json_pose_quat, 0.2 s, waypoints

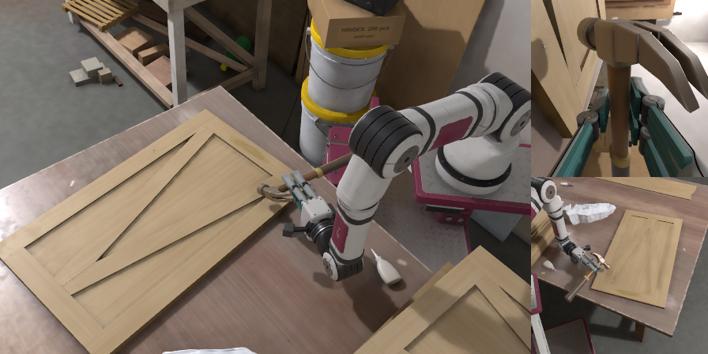R 323 -411 82, -87 -48 -6, -5 -3 100, 18. Camera 1249 -464 1145, -66 -1 -75, -9 99 7
{"arm": {"position": [0.323, -0.411, 0.082], "rotation": [0.591, 0.626, -0.371, -0.348], "gripper": 0.018}}

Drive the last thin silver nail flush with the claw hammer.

{"arm": {"position": [0.322, -0.417, 0.148], "rotation": [0.606, 0.609, -0.366, -0.359], "gripper": 0.001}}
